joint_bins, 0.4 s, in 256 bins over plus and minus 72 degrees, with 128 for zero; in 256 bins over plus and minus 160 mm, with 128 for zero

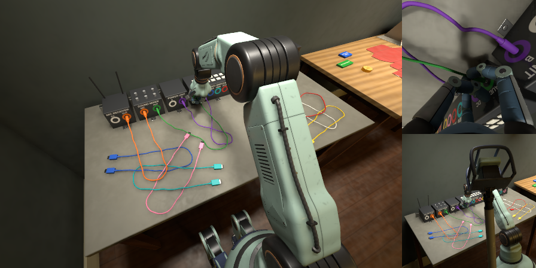R joints 6 35 73 3 52 -8, 616 -62 44, 16 0 -99, 99 0 16, 14, tips 0 28 103, 8 -1 130, -8 -1 130. Torso joints 166. Base. Camera 49 180 589, 56 -25 -79, -40 -91 0

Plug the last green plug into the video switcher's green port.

128 123 140 130 111 126 22 128 128 128 128 128 128 128 128 128 128 128 128 128
